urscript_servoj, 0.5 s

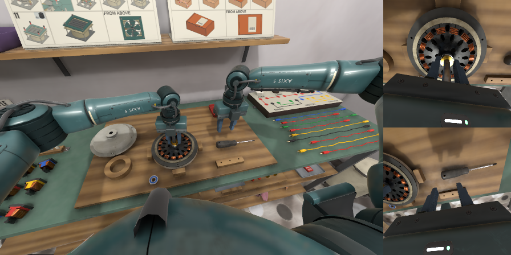R joints 106 51 -111 107 -83 79 -127, 445 -235 147, 0 0 -100, 0 -100 0, 45. L joints 85 9 -94 81 -94 84 -119, 467 -22 95, 0 0 -100, -21 -98 0, 31. Torso joints 386. Base. Camera 109 -18 517, 70 -16 -70, -22 -98 0
servoj([1.8470, 0.8951, -1.9423, 1.8632, -1.4440, 1.3766, -2.2208]) # right
rq_move(150) # right
servoj([1.4888, 0.1526, -1.6470, 1.4135, -1.6399, 1.4730, -2.0813]) # left
rq_move(183) # left
set_torso([0.386])
set_base([0.000, 0.000, 0.0000])

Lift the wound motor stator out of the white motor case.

servoj([1.4965, 0.1540, -1.6414, 1.4175, -1.6342, 1.4809, -2.0796]) # left
rq_move(162) # left
